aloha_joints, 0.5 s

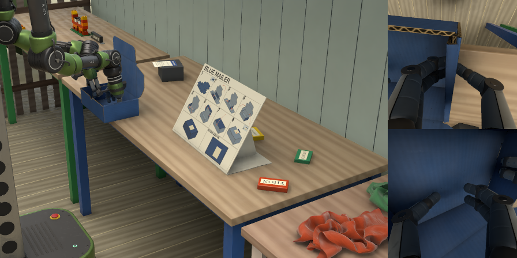R joints -25 -3 84 -12 -77 -63, 423 -18 34, 12 51 -85, -9 86 50, 40, tips 0 -30 145, 12 27 147, -12 28 147. L joints -27 -7 88 -36 -92 -57, 393 133 31, 14 -6 -99, 0 100 -6, 3, tips 0 10 141, 12 -10 143, -12 -10 143. Torso joints 785. Base. Camera -487 -2206 995, 47 78 -42, 86 -51 0
[-0.478, -0.130, 1.528, -0.623, -1.610, -0.997, 0.03, 0.000, 0.010, 0.141, 0.012, -0.010, 0.143, -0.012, -0.010, 0.143, -0.443, -0.061, 1.468, -0.214, -1.344, -1.092, 0.32, 0.000, -0.030, 0.145, 0.012, 0.027, 0.147, -0.012, 0.028, 0.147, 0.785, 0.000, 0.000, 0.000]

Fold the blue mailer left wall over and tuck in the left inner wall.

[-0.530, -0.076, 1.416, -0.675, -1.652, -0.928, 0.00, 0.000, -0.007, 0.134, 0.012, 0.001, 0.139, -0.012, 0.002, 0.138, -0.435, -0.058, 1.439, -0.205, -1.322, -1.099, 0.52, 0.000, -0.055, 0.147, 0.012, 0.028, 0.147, -0.012, 0.028, 0.147, 0.784, 0.000, 0.000, 0.000]
